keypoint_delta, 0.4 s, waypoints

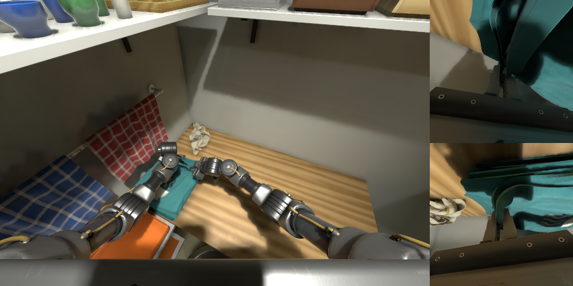R -121 719 431, -55 73 40, -41 18 -90, 8. L -301 717 514, -37 84 38, -41 22 -89, 8. Base. Head 0 49. Camera 807, 0 75 66, 100 0 0

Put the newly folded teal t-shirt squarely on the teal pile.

R505509508497504491500501499 L507509510498500495494505487 B500500500
